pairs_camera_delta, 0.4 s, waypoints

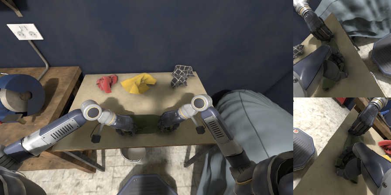R 112 170 618, 1 65 76, -100 5 -3, 33, tips 15 23 124, 21 71 126, 4 70 126, -13 71 122, -28 73 109. L -99 187 602, 0 64 76, -100 4 -3, 32, tips 15 -23 124, 21 -70 126, 4 -70 125, -13 -71 121, -27 -73 109. Base. Head -3 50. Camera 1402, 0 -64 -77

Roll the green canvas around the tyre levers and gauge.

R: position x=+3 y=+9 z=-13 rotation rx=+0.0 ry=+0.0 rz=-0.1 grip=+1 thumb thumb_x=+0 thumb_y=-1 thumb_z=+0 index index_x=+0 index_y=+0 index_z=+0 ring ring_x=+0 ring_y=-1 ring_z=+0 little little_x=+0 little_y=+0 little_z=+0 | L: position x=-1 y=+9 z=-13 rotation rx=+0.3 ry=-0.3 rz=-0.3 grip=-1 thumb thumb_x=+0 thumb_y=+1 thumb_z=+0 index index_x=+0 index_y=+0 index_z=+0 middle middle_x=+0 middle_y=+0 middle_z=+0 ring ring_x=+0 ring_y=+1 ring_z=+0 little little_x=+0 little_y=+0 little_z=+0 | base forward=-1 left=+0 turn_left=+0.0 | head pan=-0.6 tilt=-0.1
